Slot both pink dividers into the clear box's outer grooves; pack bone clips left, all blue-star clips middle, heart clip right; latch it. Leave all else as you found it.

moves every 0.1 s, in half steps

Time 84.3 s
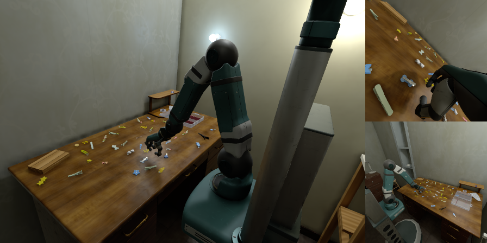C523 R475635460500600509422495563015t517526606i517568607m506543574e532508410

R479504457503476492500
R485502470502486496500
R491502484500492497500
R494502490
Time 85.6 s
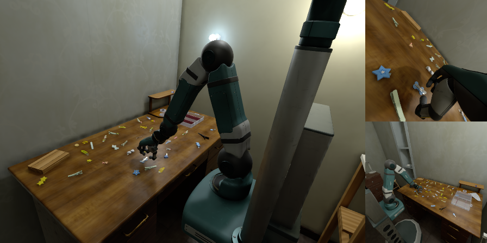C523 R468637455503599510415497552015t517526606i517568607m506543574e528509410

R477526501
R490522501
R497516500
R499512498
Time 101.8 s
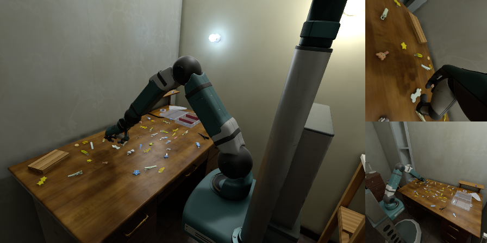C523 R424631475502593538401496514010t517529607i518565608m507543572e507523419

Rt500498499m500501503
hold
hold
R501502502495506504500t499492501i499508500
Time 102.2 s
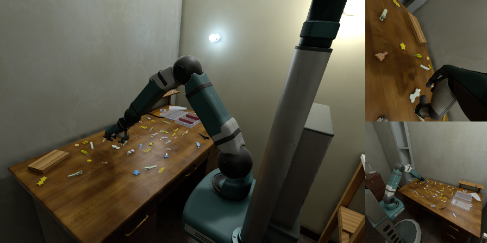C523 R424631475502593538401496514014t518527606i517568608m507544574e507523419

R501504502490512506500
R503506503485520510500t499493500
R501508504482524513500
R501510504480528514500
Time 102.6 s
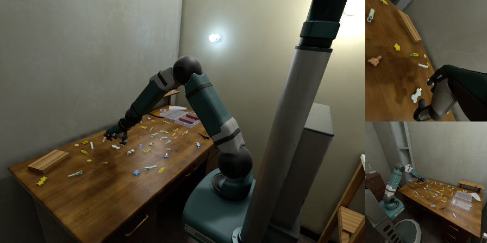C523 R425632475500596529404492527026t517519607i516576608m507544574e507523420

R500510503479528515500
R500508503479528515500
R501508504480528514500
R500508506480528514500
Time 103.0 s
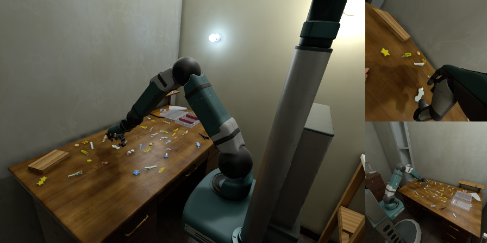C523 R424634475495598516411488544027t516518606i516576608m507544574e507524421

R500508506479528515500
R500508506479528515500
R500508506479528515500
R500506506482528516500
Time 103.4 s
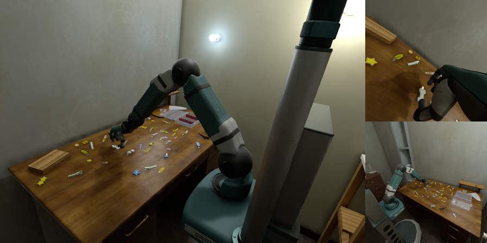C523 R424636476485599502425487565027t516518606i516576608m507544574e506525423

R500506506482528516500
R498506507479528515500
R497506505479528515500
R498506507479526515500
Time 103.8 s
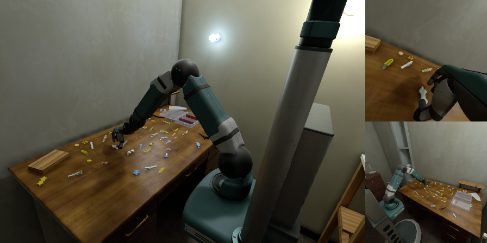C523 R423637477474596492441491580027t516518606i516576608m507544574e506526424

R500506506482526516500
R498506507483522514500
R500504506486518512500
R498502504491514508500
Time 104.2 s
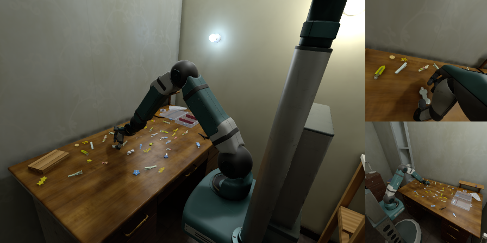C523 R422638478463592486456496589027t516518606i516576608m507544574e505527425

R500502503494510505500
R500500503495506504500
R501500502497504503500
R500500500
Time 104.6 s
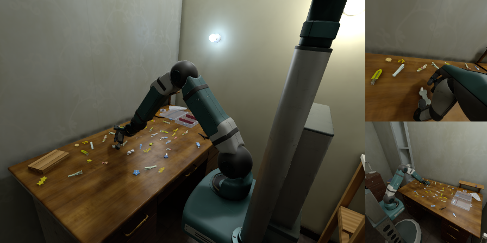C523 R422638478459590484460498592027t516518606i516576608m507544574e505528425

hold
hold
R500508500
R500516500
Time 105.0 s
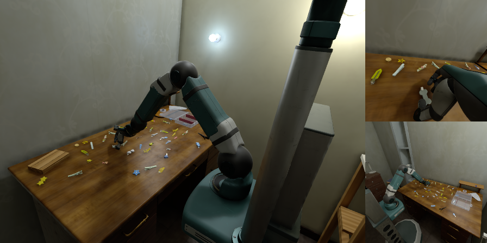C523 R422639478459590484461498592027t516518606i516576608m507544574e505528426

R499520498
R499520498
R498516494500498500500
R497512490
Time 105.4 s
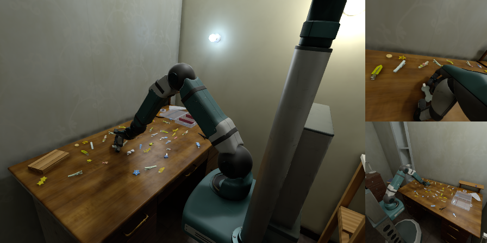C523 R421643477459590484460498592027t516518606i516576608m507544574e503530427

R494506487499498498500
R491502484499496498500
R492502481500496500500
R493502480500496500500
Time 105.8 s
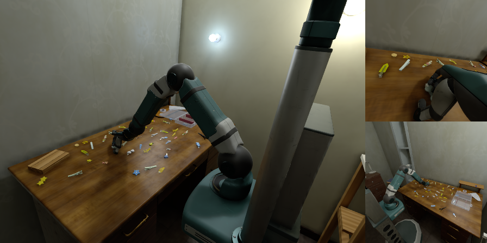C523 R420643474460590483458498591026t517519606i516576608m507544574e502530426

R496502480500496500500
R497502481
R500502484500498500500
R501500486500498500500
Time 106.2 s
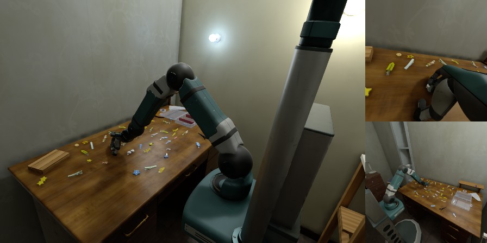C523 R420643470460590482456499590026t517519606i516576608m507544574e502529424

R501496492t499499500
R499490498
R500482506
R503476510502500499500
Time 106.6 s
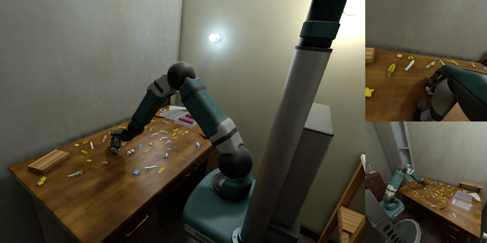C523 R420641470460590482456498590027t516518606i516576608m507544574e503528423

R515478524503498495500
R530482538505498490500
R540484547508498488500
R544484549507498486500
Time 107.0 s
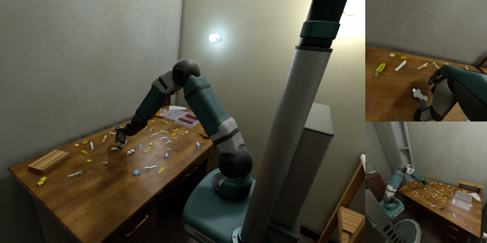C523 R426637478467593485454498589027t516518606i516576608m507544574e506526424

R535488541507498489500
R523492527503498492500
R513496515
R508498509
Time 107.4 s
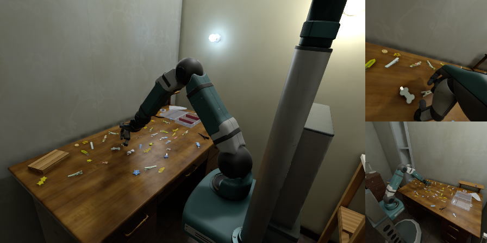C523 R430636483472595487453498588027t516518606i516576608m507544574e509525426

R505498506
hold
R503500503
R501500502
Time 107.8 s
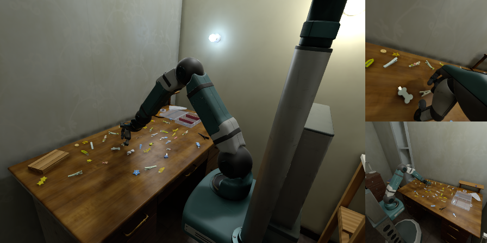C523 R431636484472595487454498589027t516518606i516576608m507544574e510525426

R501500502500500500500
R500500500
R499500498t501504500i501495500
R495502494500502503500
R488506486498504507500t501504500i501495500
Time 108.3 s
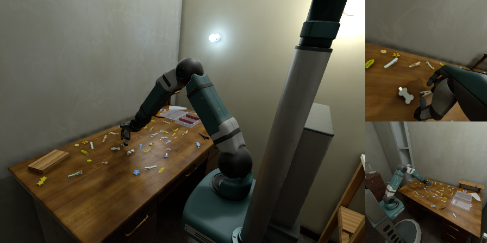C523 R430636483470595487454498589022t516521606i517572608m507544574e509525426

R479512476495508512500i500496500
R474514470493510516500t500502500i500497500
R474518467491510518500
R478520471492510515500t500502500
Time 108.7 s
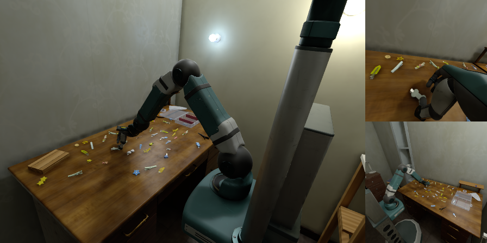C523 R425639477459590485460498592018t517523606i517568608m507544574e507526425

R484524482495506510500i500497499m500500499
R492522491t501502500i500499500m500499500
R497518497i500498499m500500499
R500512500i500501500m499500500
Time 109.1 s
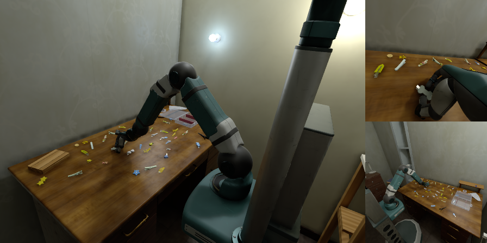C523 R423643475456589484462498592015t517526606i517567607m507544574e504529426

R500508500
R500506500m500500501
hold
Rt499500501
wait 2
Rt500505501i500496501
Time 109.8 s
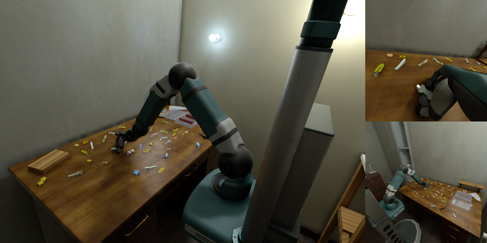C523 R423643475456589484462498592014t518526606i517568607m506544574e503529426

hold
Rt500504500i501495500
Ri501494500
Rt499502500
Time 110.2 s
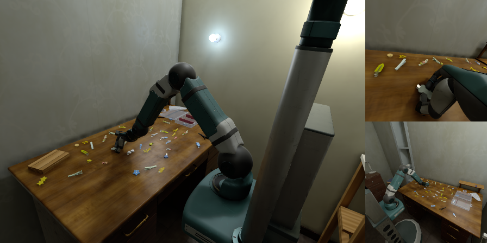C523 R423643475456589484462498592008t518530606i518562608m506544574e503529426

Rt499498501i500495500
Rt499497501i500495500
Ri501495500
Ri501495500
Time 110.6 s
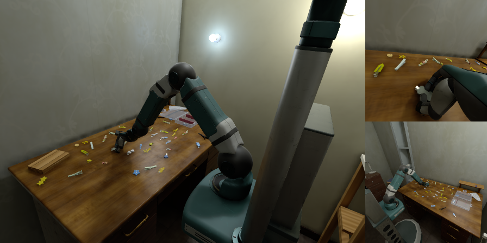C523 R423643475456588484462498592005t518530606i519556608m506544574e503529426

Ri501495499
Rt499501500i500499499m500500499
Rt499504499i500498498m500500497
R502502499
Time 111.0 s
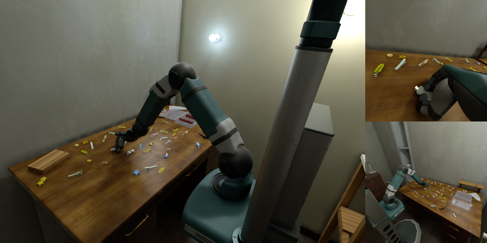C523 R423643475456589484462498592003t518531606i519555608m506544573e503529426

R501496502t500504499i501497498m500500497
R501488502i501496498m500500497
R500480500t500502499m500500497
R500472500t500500499i500497499m500500497
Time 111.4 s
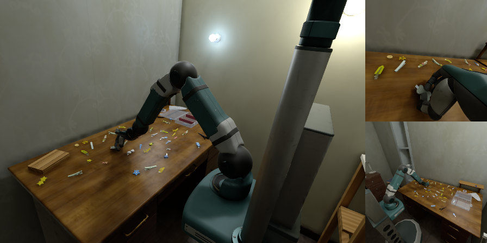C523 R423641475456589484462498592002t518532607i519555608m506544569e504528425

R500464500m500500497
R500464500i500498499m500500499
R500472500
R500484500
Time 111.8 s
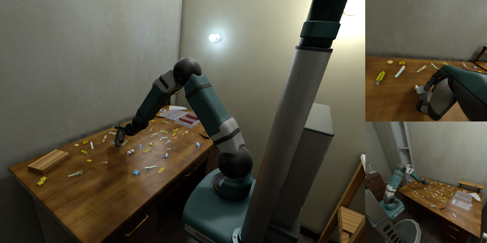C523 R424634475456589484462498592003t518531606i519554608m507544567e507525423

hold
hold
hold
R513500518500504500500
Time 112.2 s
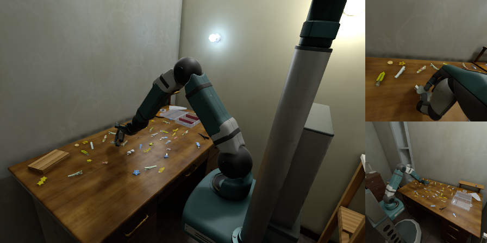C523 R424634475456589484462498593003t518531606i519554608m507544567e508524423

R530498538500508500500
R551498559499514498500
R562498573500516497500
R569496584500518497500
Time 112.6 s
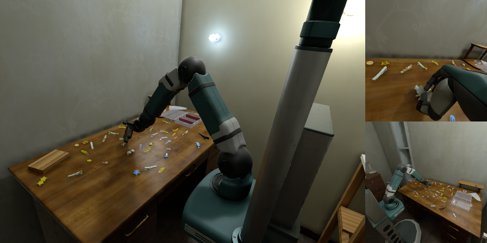C523 R434634488456589488471498596003t518531606i519554608m507544567e511524426

R571496587502518499500
R573498585502518499500
R574498587502518496500
R572498588502518496500
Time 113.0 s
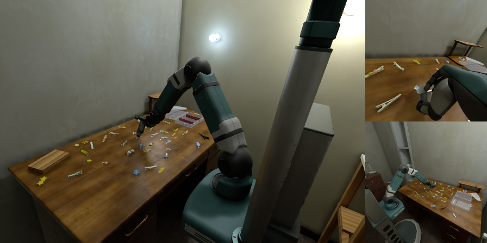C523 R448633506456590495484498599003t518531606i519554608m507544568e517524432

R574498587500518497500
R573500585500518497500
R573498585500516497500
R573498585500516497500
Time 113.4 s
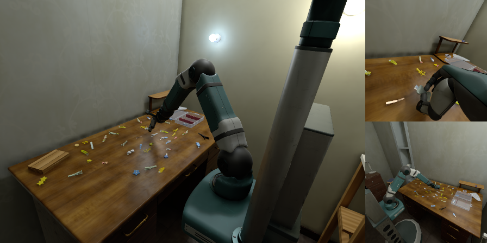C523 R462633523458591500496498600003t518531606i519554608m507544568e522526439

R573498585502516499500
R574498587502516499500
R573498585500514497500
R573498585500514497500
